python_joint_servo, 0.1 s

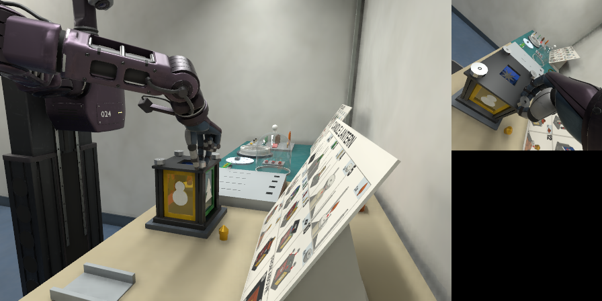R joints 103 57 -111 102 128 -53 -59, 461 -152 136, 2 4 -100, 5 100 4, 18, tips 12 25 104, 20 55 105, 4 56 105, -8 34 51, -17 33 46. Torso joints 642. Base. Camera 691 -719 287, -28 94 -20, 96 29 2
arm.servo_j([1.805, 1.000, -1.936, 1.773, 2.238, -0.930, -1.029])
arm.gripper.move(0.018)
arm.move_thumb(0.012, 0.025, 0.104)
arm.move_index(0.020, 0.055, 0.105)
arm.move_middle(0.004, 0.056, 0.105)
arm.move_ring(-0.008, 0.034, 0.051)
arm.move_little(-0.017, 0.033, 0.046)
torso.move(0.642)
base.move(0.000, 0.000, 0.000)

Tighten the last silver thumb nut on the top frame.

arm.servo_j([1.934, 1.067, -2.091, 1.964, 1.931, -0.662, -0.410])
arm.gripper.move(0.003)
arm.move_thumb(0.014, 0.037, 0.100)
arm.move_index(0.019, 0.049, 0.103)
arm.move_middle(0.004, 0.048, 0.102)
arm.move_ring(-0.008, 0.034, 0.049)
arm.move_little(-0.017, 0.033, 0.044)
